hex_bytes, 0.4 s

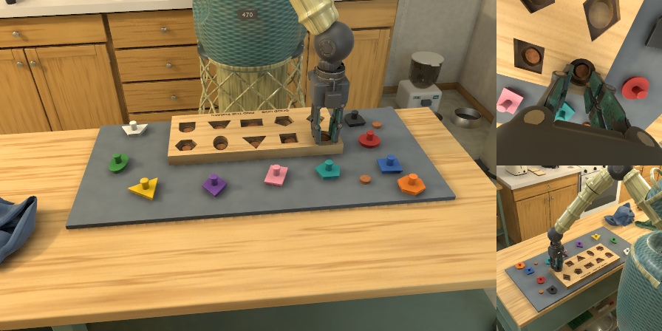R 175 583 910, 0 100 0, 100 0 10, 31. Base. Camera 645, -1 60 80, 100 2 0

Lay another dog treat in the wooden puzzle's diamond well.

747839702800800800B98800800800
